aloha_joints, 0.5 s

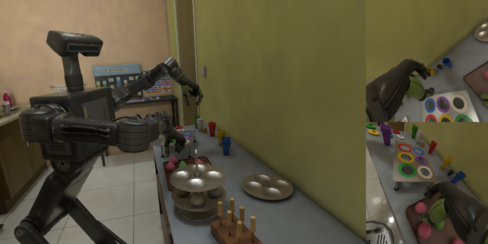R joints 85 4 -97 101 65 -49 49, 342 192 68, -18 10 -98, 50 87 0, 50, tips 14 15 124, 24 79 125, 7 79 125, -10 40 66, -22 39 59. L joints 138 77 -112 122 79 -88 62, 420 358 271, 0 0 -100, -94 -34 0, 32, tips 15 -23 124, 24 -70 125, 6 -70 125, -10 -40 66, -22 -39 60. Torso joints 411. Base. Camera 645 -784 479, -23 94 -25, 97 22 -7
[2.410, 1.341, -1.954, 2.127, 1.378, -1.543, 1.074, 0.33, 0.015, -0.023, 0.124, 0.024, -0.070, 0.125, 0.006, -0.070, 0.125, -0.010, -0.040, 0.066, -0.022, -0.039, 0.060, 1.481, 0.062, -1.685, 1.759, 1.140, -0.860, 0.864, 0.52, 0.014, 0.015, 0.124, 0.024, 0.079, 0.125, 0.007, 0.079, 0.125, -0.010, 0.040, 0.066, -0.022, 0.039, 0.059, 0.411, 0.000, 0.000, 0.000]

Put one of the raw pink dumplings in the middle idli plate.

[2.411, 1.341, -1.954, 2.127, 1.378, -1.543, 1.074, 0.33, 0.015, -0.023, 0.124, 0.024, -0.070, 0.125, 0.006, -0.070, 0.125, -0.010, -0.040, 0.066, -0.022, -0.039, 0.060, 1.412, 0.060, -1.727, 1.730, 1.073, -0.819, 0.851, 0.52, 0.015, 0.014, 0.124, 0.024, 0.080, 0.125, 0.007, 0.079, 0.125, -0.010, 0.040, 0.066, -0.021, 0.039, 0.059, 0.411, 0.000, 0.000, 0.000]
